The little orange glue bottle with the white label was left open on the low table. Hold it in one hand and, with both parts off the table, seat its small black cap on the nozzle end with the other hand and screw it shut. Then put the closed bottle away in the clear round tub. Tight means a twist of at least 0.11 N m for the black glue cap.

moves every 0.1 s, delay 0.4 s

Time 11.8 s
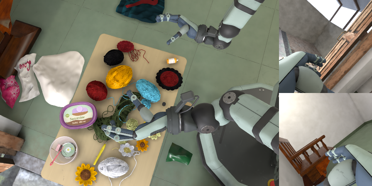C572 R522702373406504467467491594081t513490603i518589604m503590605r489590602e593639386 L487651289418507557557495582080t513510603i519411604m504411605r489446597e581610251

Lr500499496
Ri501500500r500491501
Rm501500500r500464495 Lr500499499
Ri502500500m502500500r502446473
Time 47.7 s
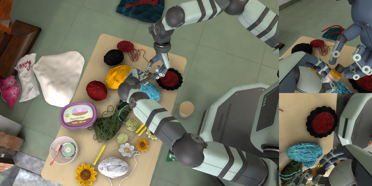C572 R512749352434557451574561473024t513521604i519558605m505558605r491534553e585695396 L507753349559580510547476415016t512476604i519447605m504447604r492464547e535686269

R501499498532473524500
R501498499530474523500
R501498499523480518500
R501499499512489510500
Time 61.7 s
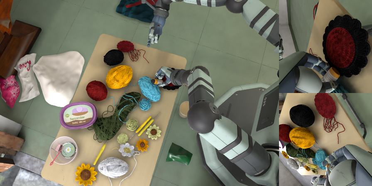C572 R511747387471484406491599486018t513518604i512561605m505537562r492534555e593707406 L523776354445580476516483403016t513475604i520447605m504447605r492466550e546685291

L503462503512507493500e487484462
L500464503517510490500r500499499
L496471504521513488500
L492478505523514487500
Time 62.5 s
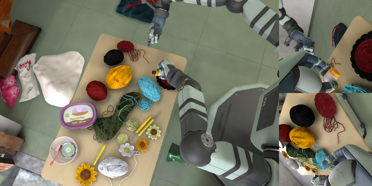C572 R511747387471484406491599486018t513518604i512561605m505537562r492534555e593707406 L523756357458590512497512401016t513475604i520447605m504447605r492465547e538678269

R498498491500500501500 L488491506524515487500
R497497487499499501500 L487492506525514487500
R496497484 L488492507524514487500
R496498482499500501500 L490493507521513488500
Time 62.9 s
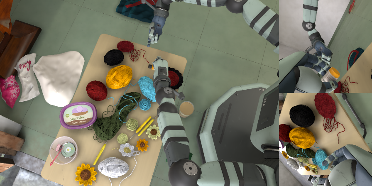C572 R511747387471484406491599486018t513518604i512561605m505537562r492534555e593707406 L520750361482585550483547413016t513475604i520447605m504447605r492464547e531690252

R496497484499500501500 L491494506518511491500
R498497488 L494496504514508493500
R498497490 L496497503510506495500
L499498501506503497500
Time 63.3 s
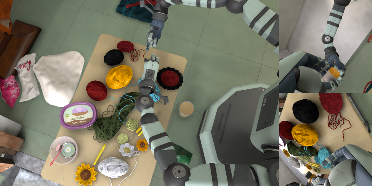C572 R509746381472483405490598485018t513518604i512561605m505537562r492534555e593707406 L515745365509564576479576439016t513475604i520447605m504447605r492464547e529710251

R500499498
L500499500t501475490r500499500
L500498500
hold
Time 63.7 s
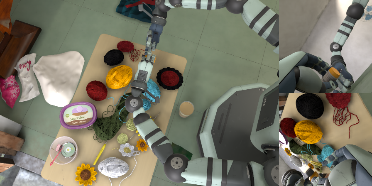C572 R508745376472482406490598484018t513518604i512561605m505537562r492534555e593707406 L513743366523548585481588456016t513475604i520447605m504447605r492464547e531725259

R501499499
R500499498
R499498497
R498498495
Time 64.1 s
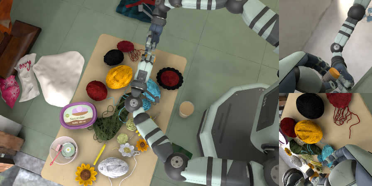C572 R508745376472482406490598484018t513518604i512561605m505537562r492534555e593707406 L513743366524547585481588457016t512475604i520447605m504447605r492464547e531726259

R497497494
R496497492
R496496490
R497497490
R497497491
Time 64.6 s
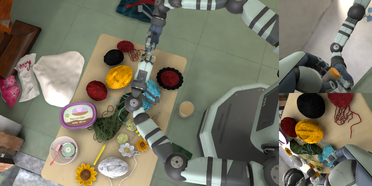C572 R507745375472482406490598484018t513518604i512561605m505537562r492534555e593707406 L513743366524547585481588457016t512475604i520447605m504447605r492464547e531726259

R498498493
R500498495
R500499497
hold
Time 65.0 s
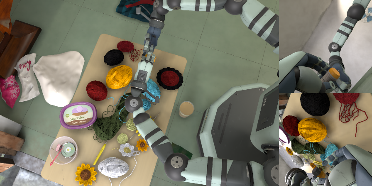C572 R506744372472482406490598484018t513518604i512561605m505537562r492534555e592707405 L513743366524547585481588457016t512475604i520447605m504447605r492464547e531726259

hold
hold
R501498499t500504500i500497500
Rt500505500i500496500
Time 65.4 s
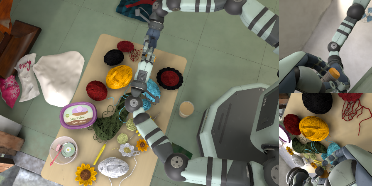C572 R505744370472482406490598484018t513518604i512561605m505537562r492534555e591707404 L513743366524547585481588457016t512475604i520447605m504447605r492464547e531726259

R501498499i500496500
Rt500504500i500496500
Rt500504500i500496500
Ri500496500
Rt499503500i500495500
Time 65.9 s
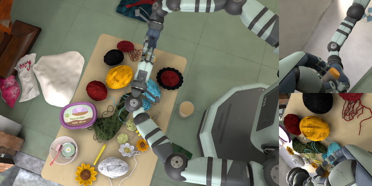C572 R505743369472482406490598484015t513521604i513559605m505536562r492534555e591707404 L513743366524547585481588457016t512475604i520447605m504447605r492464547e531726259

Rt500504500i501495500
Ri501495500
Rt501504499i501496499
Rt501511496i502488496m500500498r500500498
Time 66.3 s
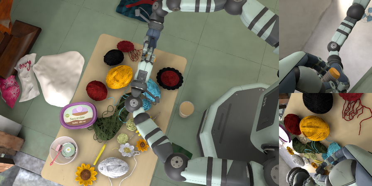C572 R505743369472482406490598484008t513525604i513554605m505536562r492534555e591707404 L513743366524547585481588457016t512475604i520447605m504447605r492464547e531726259

Rt502519493i503481492m500500497
Rt502520492i503480491r500500497 Lt503475490
Rt502520492i503479491m500500497
Rt503524490i503477489m500500497r500500498
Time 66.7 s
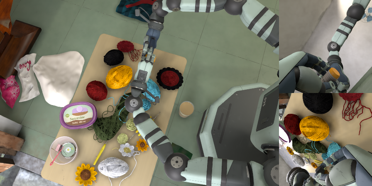C572 R505743369472482406490598484005t513526605i513552606m505536562r492534555e591707404 L513743366524547585481588457015t512475604i520447605m504447605r492464547e531726259

R501499500501500500500t503528487i501473485r500500498
R501498500504500499500t504529486i502472485m500500497r500500498
R500498499506500499500r500500498 Lt505474489m500512495
R500498499506501498500m500500498r500500498
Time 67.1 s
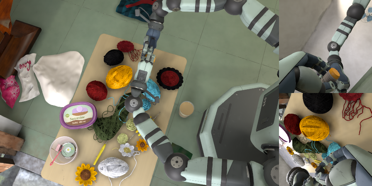C572 R505743369472482406490598484003t513528604i517550605m505537559r492534553e591707404 L513743366524547585481588457016t511476604i520448605m504447605r492464547e531726259

R501498499507501498500m500500498r500501498
R501498500507500498500
hold
Rm500501499r500501499
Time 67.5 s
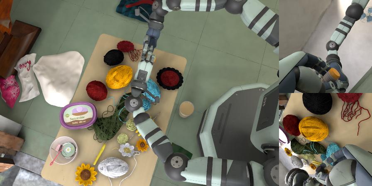C572 R505743369472486405491599489003t512528604i514550605m505537556r492534550e591705404 L513743366524547585481588457016t511476604i520448605m504447605r492464547e531726259

hold
hold
R501499499504500499500
R501498499507501498500
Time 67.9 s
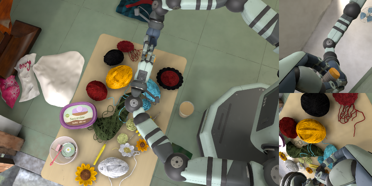C572 R505743369471495404493600496002t513529604i514551605m505537554r492535548e591702403 L513743366524546585481588457015t512476604i520448605m505447605r492464547e531726259

R500497498509501498500
R501498499508500498500
R501498500505500499500
Rt505526487i506471484r500501499
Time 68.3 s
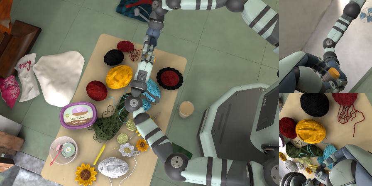C572 R505743370471496404494600498003t513529604i514551605m505538553r492536548e591701403 L513743366524547585481588457015t512475604i520448605m505447605r492464547e531726259

hold
hold
hold
R500500500496500501500t502520492i504477490
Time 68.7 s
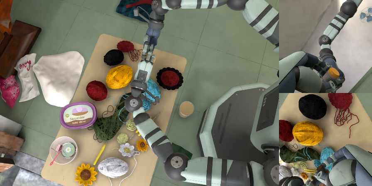C572 R505743369471506405496600508002t513530604i514551605m505538553r492536548e590696402 L513743366524547585481588457015t512475604i520448605m505447605r492464547e531726259

R500500500493500502500t500507498i501492498
R501500501494500502500t500499500i499500500
R501499500497500501500i499500500
R501500500495501502500i500500499
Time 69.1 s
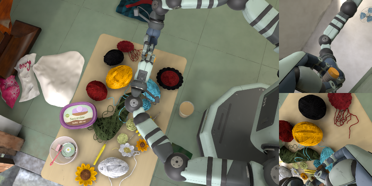C572 R505743369471507405496600508002t514530603i513551605m505538553r492537547e590696402 L513743366524547585481588457015t512475604i520448605m505447605r492464547e531726259

R501501500492503503500t501500499i500500499
R502503501490504503500t501498500i500502499
R502502501490503503500t501496500i500503500
R501501501493502502500t500496500i500503500
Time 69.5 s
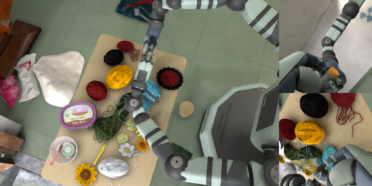C572 R505743370471499404494600501006t514528604i513553606m505538553r492537547e591700403 L513743366524547585481588457015t512475604i520448605m505447605r492464547e531726259

Rm500500501r500499501
Rt499498500i500501500m500499505r500498505
Rt499499501i500499500m500500505r500497505
Ri500498500m500499508r500498507 Lt503473489i498514495m500513495
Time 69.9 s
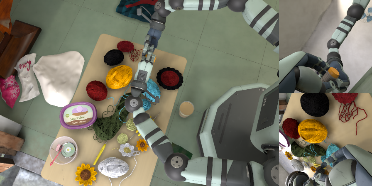C572 R505743370467485407490599488008t514526604i513555605m505538553r492537547e594706407 L513743366524547585481588457015t513475604i520448605m505447605r492464547e531726259

R501499499t499503501i500495500 Lt503472487i497515494m500514494
Rt499504500i500495500 Lt504471487
R501499499t499505500i500495500
Rt500505500i501494500
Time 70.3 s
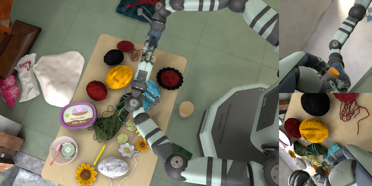C572 R505743370466483407489598485012t514523604i513557605m505537556r492535549e595708407 L513743366524547585481588457015t513475604i520448605m505447605r492464547e531726259

Rt500504500i500499500
Rt500501499i500497499
Rt501512496i502487495m500500499r500500499
Rt502522491i504476489m500500497r500500498
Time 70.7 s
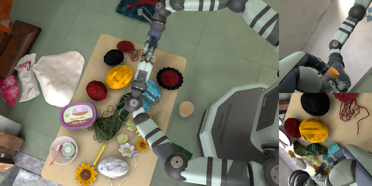C572 R505743370466483407489598485007t513526604i513553606m505536562r492533555e595708408 L513743366524547585481588457015t513475604i518447605m506447605r492464547e531726259

Rt503529486i506470484
Rt503523488i504478487m500500497r500500498 Lt503471487i499516494m499513494
Rt504521489i503481489m500500497r500500498 Lt502487494i500510497m499506498
Rt503493503i498509503m500500503r500500502 Lt502487494i500511496
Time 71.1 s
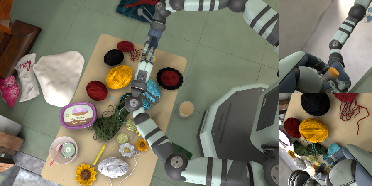C572 R505743370466483407489598485004t513527604i513551605m505536562r492534555e595708408 L513743366524547585481588457014t513475604i518447605m506447605r492464547e531726259

Rt503496504i498505504r500500503 Li499512496m499506498
Rt503499503 Lt502486493i498513495m500506497
Rt501503501i500499501 Lm500506497
R501499500t501497500i500502500 Lt502485492
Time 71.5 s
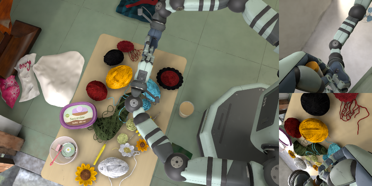C572 R505743370466483407489598485000t510537601i515541602m505536559r492534553e595708408 L513743366524547585481588457000t514459599i518454603m505457601r492463547e531726259

R502499502t500493500i499506500 Lt502485492i496512495m500506498
R503500505t500489500i499510500
R503501508t500490500i499510500 Lt503485492
R504501511t500493500 L501499500499500500500m501506497
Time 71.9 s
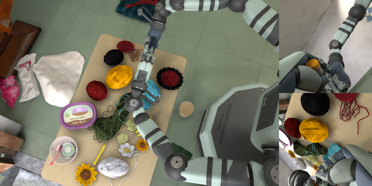C572 R505743370466483407489598485000t512534605i514546606m505536562r492534555e595708408 L513743366524547585481588457000t514458599i521456604m504461601r492463547e531726259

R505501513 L502501501497499500500t504484491i498513494
R506501514 L503503503493498501500
R506501514 L505505505489497501500t502483490i498516493m498507496
R506501514 L506506507485496502500t500489495i499513495m499503498
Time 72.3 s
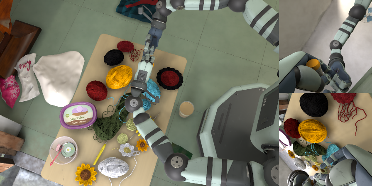C572 R506744372466483407489598485008t512525605i513554606m505536562r492534555e595708408 L513743366524547585481588457000t513457599i519456604m503462601r492463546e531726259

R506501514 L507509508483495502500t500490496i500513495m499502499
R506501514 L507510509481494502500m499502499
R506501514 L507511509480494502500t500489495m499503499
R506501514 L507511509480494503500m499504498
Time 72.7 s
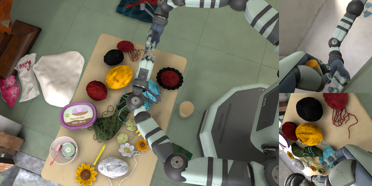C572 R508745378466483407489598485013t512522605i513557606m505536562r492534555e597707409 L514745368521555581482584448000t515458600i518454605m506462602r492463546e530721259

R506501514 L507513510480494503500t501488494m499505497
R506501513 L507515510480494502500
R506502514 L506519510480494502500m501506497
R506502514 L506523509481494502500
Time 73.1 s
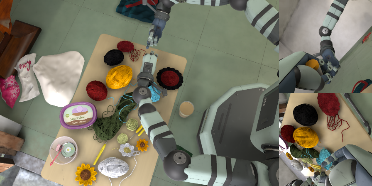C572 R510745384466483407489598486013t512521605i513557606m505536562r492534555e597707409 L516750371514575565485566427000t514457601i522457605m505462602r492463547e529709261

R506501513 L506528509482495502500t502487493
R505501513 L504530508484495502500m501506496
R505501512 L503528506487496502500t502485491i495511495m501507495
R504501509 L503524504490497502500
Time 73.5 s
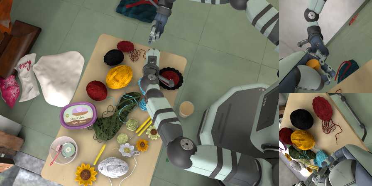C572 R513746391466483407489598486013t512521605i513557606m505536562r492534555e598707410 L519758375506591541490541410000t514457601i521458605m503462602r492463546e532699270

R504500507 L503518504493498501500m499506497
R503499504 L502513502495498501500i497514494m499504498
R502499502 L501506501497499500500t502484491
Lt501483490i497516493m499501500
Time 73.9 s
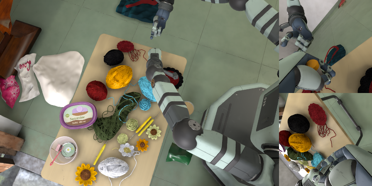C572 R515747396466483407489598486013t512521605i513557606m505536562r492534555e597708409 L521771378502598519496519402000t514457600i521457605m505463602r492463546e537699283

Lt501482490
Lm500502499
L501499499500500502500t501488493i496508496m500503499
L501499499500499509500t500497499i498501500m500502499e500497500
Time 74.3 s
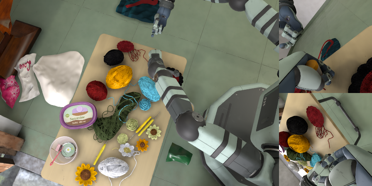C572 R516748399466483407489598485013t512521605i513557606m505536562r492534555e597708409 L521777379500599511498511401000t515458601i520455606m505465600r492463546e539701288

L502499499500499517500t499501500i500498500m500501499
L503499499500498520500t500502500i500499500m500500499
L503499500501498519500t500502500i499500499m500499500
L502500499501499511500t499502500i499500499m500498500
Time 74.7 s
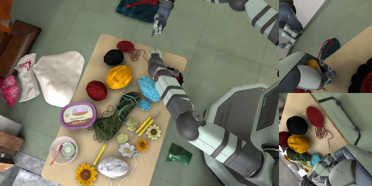C572 R516748399466483407489598485013t512521605i513557606m505536562r492534555e597708409 L521777379500599510498510401000t515456600i522459605m505464601r492463546e540701288

L501500499500500504500t499505501i500498500m500496501
Lt499513503i500493500m500487503r500502502
Lt498523504i499490500m500481504r500501503
Lt498525504i499488500m500480504r500502507
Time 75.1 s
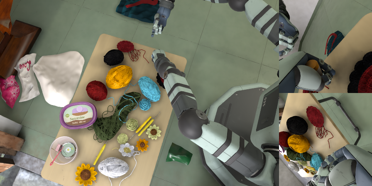C572 R516748399466483407489598485013t512521605i513557606m505536562r492534555e597708409 L521777379474596511498511401000t515458600i522455606m505464600r492463546e541696289

Lt499518502i499488500m500484502r500501507
Li499492500m501491501
Lt500503500
Lt499500500
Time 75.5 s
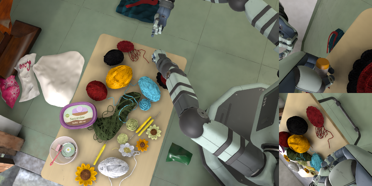C572 R516748399466483407489598485013t512521605i513557606m505536562r492534555e597708409 L521777379471595511498510401004t514468602i522449605m505453603r492465548e541696289

Lt500499500
Lr500501501
hold
L500499500500500499500t500498500i500502500m500502500
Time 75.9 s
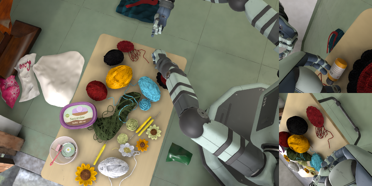C572 R516748399466483407489598485013t512521605i513557606m505536562r492534555e597708409 L521777379471595511498510401034t513485604i520438605m505438605r492466554e541696289

L501499500499500497500t500496500
L503499499498501495500t501487498i499507499m500506499r500500498
L505499499496501492500t500499500i500501500m499500500r500499500
L506499500495502490500t500493498i500505499m500504499r500500499
L507499501494502488500t499505501i500498501m500498501r500500501
L507499500493502487500
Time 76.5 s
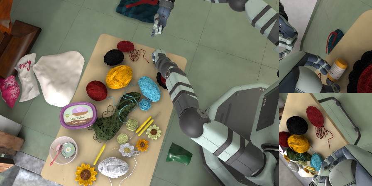C572 R516748399466483407489598485013t512521605i513557606m505536562r492534555e597708409 L522777379474596509498509400030t513482604i520439605m506439605r492467556e541696290

L507499500494502488500m500498501
L505499500496501491500i500499500
L503499499498500495500
hold
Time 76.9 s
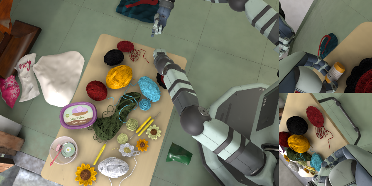C572 R516748399466483407489598486013t512521605i513557606m505536562r492534555e597708409 L525777379489599502496501400024t513478604i520442605m505441605r492466555e542697291

hold
hold
L500500500t500497500i500503500m500503500
L500500501t500494500i500506500m500505500
